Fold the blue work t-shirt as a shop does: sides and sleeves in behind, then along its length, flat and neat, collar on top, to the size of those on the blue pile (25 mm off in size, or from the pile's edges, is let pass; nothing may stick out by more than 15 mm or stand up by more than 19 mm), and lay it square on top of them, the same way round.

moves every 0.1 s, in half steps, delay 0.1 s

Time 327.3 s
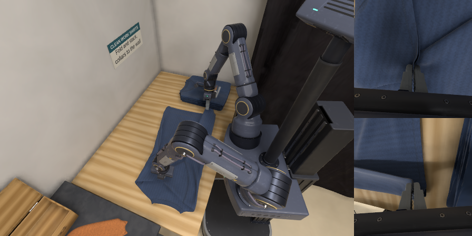C548 R539730477495595469530531590003e560602469 L468745366491598515597512480003e503618334

R502498500
hold
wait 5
R500502500
R500508500500500502500
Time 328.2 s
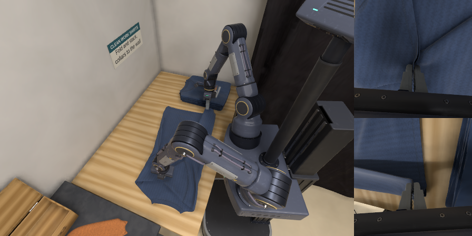C548 R539730477495595469530531590003e561603470 L468745366491598515597512480003e503618334

R498516500498502504500
R496520502498502504500
R492524501498502504500
R492528501498502504500
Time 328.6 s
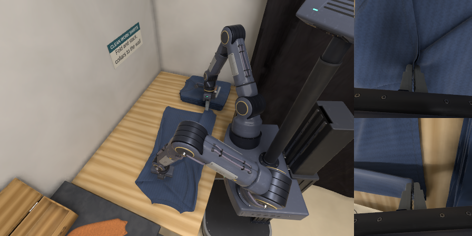C548 R538733478493595468530532590003e560605473 L468745366491598515597512480003e503618334

R492530503498500506500
R492530503498500506500
R492528501498502504500
R494522500498502504500
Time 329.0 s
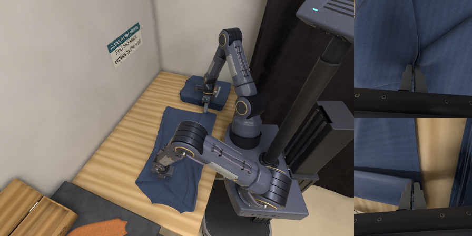C548 R536740479490593466530535589003e559611478 L468745366491598515597512480003e503618334

R494516500
R496510500
R498504500500500502500
hold
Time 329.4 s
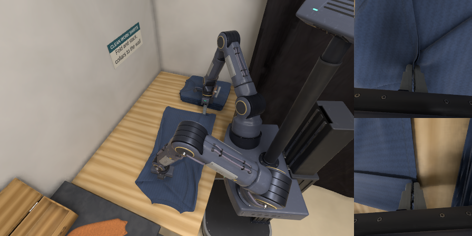C548 R535744479488593465530537588003e558615481 L468745366491598515597512480003e503618334

hold
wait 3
R502498496
hold
hold
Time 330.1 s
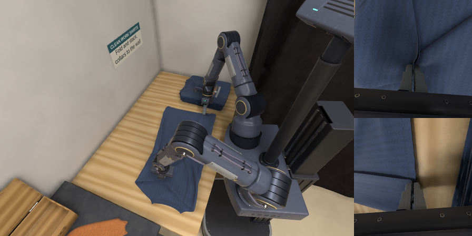C548 R535744479488593465530538588003e558615481 L468745366491598515597512480003e503618334

hold
R500498498500500500529
hold
hold
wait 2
